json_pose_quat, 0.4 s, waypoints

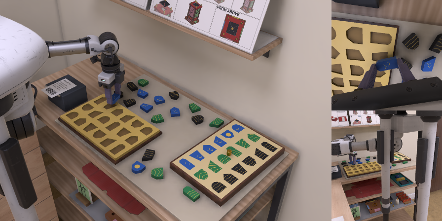R 726 83 868, 1 0 -100, 99 13 1, 51. Base. Camera -192 -720 1722, 68 42 -61, 53 -85 1
{"arm": {"position": [0.726, 0.083, 0.868], "rotation": [0.004, 0.660, 0.752, 0.002], "gripper": 0.051}, "base": [0.000, 0.000, 0.000]}

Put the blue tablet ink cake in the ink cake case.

{"arm": {"position": [0.724, 0.101, 0.868], "rotation": [0.001, 0.303, 0.953, 0.002], "gripper": 0.045}}
